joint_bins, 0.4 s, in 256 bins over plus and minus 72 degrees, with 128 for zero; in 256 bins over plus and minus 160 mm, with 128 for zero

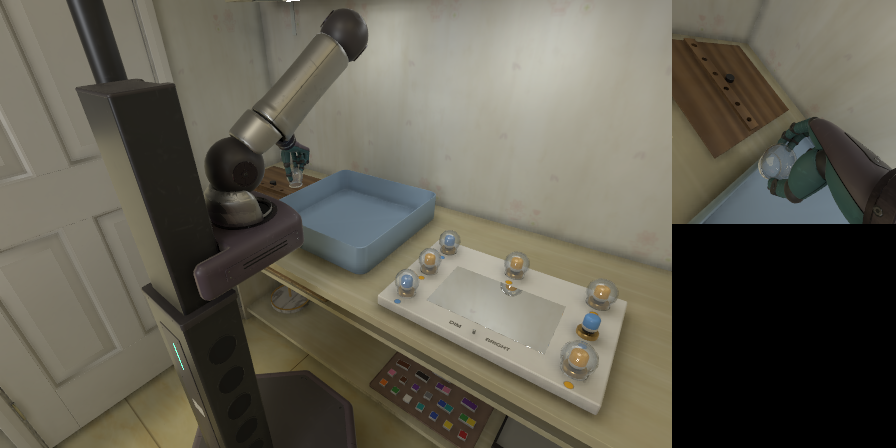R joints 14 53 64 120 68 -47 -83, 441 273 159, 1 0 -100, 92 40 1, 48, tips 15 14 124, 24 77 125, 6 77 125, -10 43 56, -22 41 51. Torso joints 708. Base. Camera -302 -609 606, 63 60 -49, 66 -75 -5

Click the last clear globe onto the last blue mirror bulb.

159 120 130 144 120 138 130 89 128 128 128 128 128 128 128 128 128 128 128 128 128 128 128 128 128 128 128
